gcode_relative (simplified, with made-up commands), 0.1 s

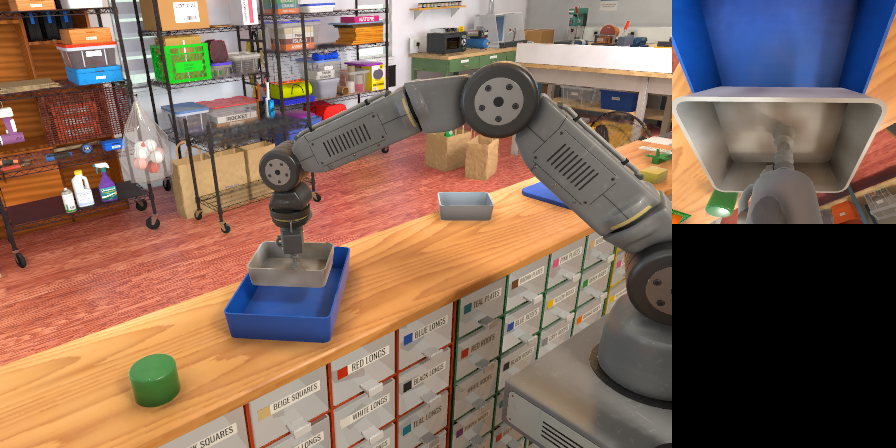R 539 320 66, 0 0 -100, -50 -86 0, 0. Camera -187 726 510, 76 -52 -39, -58 -81 -4

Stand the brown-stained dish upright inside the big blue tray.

G91 G1 X1.3 Y1.0 Z-7.7
